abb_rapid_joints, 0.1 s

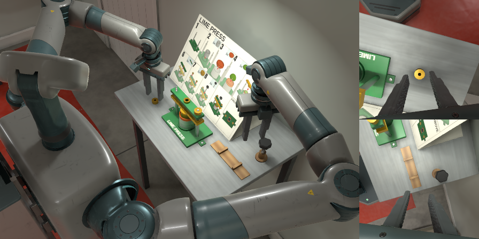R joints 96 34 -84 108 -83 96 16, 566 -135 203, 0 1 -100, 86 -52 0, 43. L joints 94 59 -106 118 86 -78 76, 520 326 52, 0 1 -100, -30 96 1, 47. Torso joints 661. Base. Camera -43 -534 1078, 41 51 -76, 77 -63 -1
T_ROB_R: MoveAbsJ [96.0,33.8,-84.3,108.0,-82.7,96.5,15.9], vmax, fine, tool0;
T_ROB_R: g_MoveTo 42.6;
T_ROB_L: MoveAbsJ [94.5,58.7,-106.4,117.7,85.8,-78.0,76.4], vmax, fine, tool0;
T_ROB_L: g_MoveTo 47.5;
Set_torso [660.9];
Set_base [0.0,0.0,0.0];

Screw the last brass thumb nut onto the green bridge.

T_ROB_R: MoveAbsJ [94.1,35.7,-83.9,108.0,-84.2,97.1,-7.7], vmax, fine, tool0;
T_ROB_L: MoveAbsJ [94.4,58.7,-106.4,117.7,85.9,-78.0,76.2], vmax, fine, tool0;
Set_base [0.0,0.1,0.0];
